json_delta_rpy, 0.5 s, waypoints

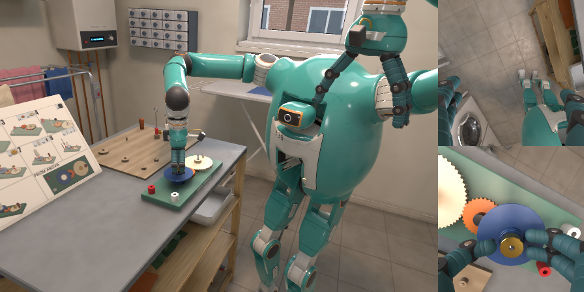R 456 -196 75, 0 2 -100, 58 82 2, 33, tips 0 -25 129, 12 24 131, -12 25 131. L 395 279 405, 0 0 -100, 0 -100 0, 126, tips 0 75 145, 12 -74 147, -12 -74 147. Base. Camera 899 482 540, -61 -67 -42, -76 65 5

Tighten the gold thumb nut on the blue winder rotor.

{"right": {"position": {"x": 1.5, "y": -1.3, "z": 0.0}, "rotation": {"roll": -0.3, "pitch": -1.0, "yaw": 61.9}, "thumb": {"thumb_x": 0.0, "thumb_y": 0.1, "thumb_z": 0.0}, "index": {"index_x": 0.0, "index_y": -0.2, "index_z": -0.7}, "middle": {"middle_x": 0.0, "middle_y": -0.2, "middle_z": 0.0}}, "left": {"position": {"x": 0.7, "y": -0.9, "z": 0.2}}, "base": {"forward": 0.2, "left": 0.1, "turn_left": 0.0}}
